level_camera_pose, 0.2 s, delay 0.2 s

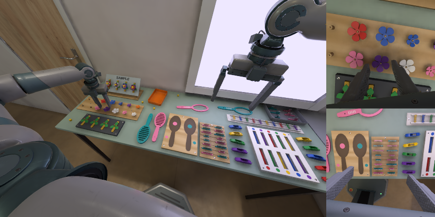R 269 296 306, 0 100 0, 93 0 -36, 128. L -402 542 520, 0 100 0, 100 0 7, 52. Base. Camera 592, 0 74 67, 100 0 0
R567574326500600500593500464128 L400635380500600500600500507052 B500500500

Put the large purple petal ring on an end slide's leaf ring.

L400642380500600500600500509052
